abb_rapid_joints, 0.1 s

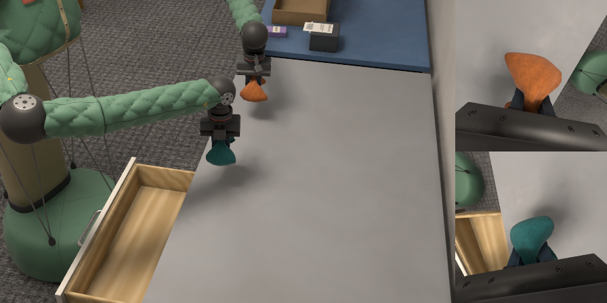R joints 77 27 -91 89 78 -82 -56, 826 -23 867, 0 1 -100, 87 49 1, 22. L joints 56 53 -66 106 69 -92 -15, 740 307 866, 0 1 -100, -90 -44 0, 22. Torso joints 716. Base. Camera 1543 -1104 1919, -42 65 -63, 84 54 -1
T_ROB_R: MoveAbsJ [76.8,26.6,-90.7,88.8,77.7,-82.4,-56.1], vmax, fine, tool0;
T_ROB_R: g_MoveTo 22.0;
T_ROB_L: MoveAbsJ [56.3,53.0,-66.1,105.9,69.2,-91.6,-15.2], vmax, fine, tool0;
T_ROB_L: g_MoveTo 21.9;
Set_torso [716.3];
Set_base [0.0,0.0,0.0];

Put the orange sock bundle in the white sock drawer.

T_ROB_R: MoveAbsJ [76.5,30.7,-90.5,91.6,77.7,-82.3,-55.9], vmax, fine, tool0;
T_ROB_R: g_MoveTo 20.6;
T_ROB_L: MoveAbsJ [57.0,48.1,-66.8,106.0,68.0,-93.6,-11.9], vmax, fine, tool0;
T_ROB_L: g_MoveTo 20.0;
Set_torso [715.3];
Set_base [0.0,-0.1,0.0];
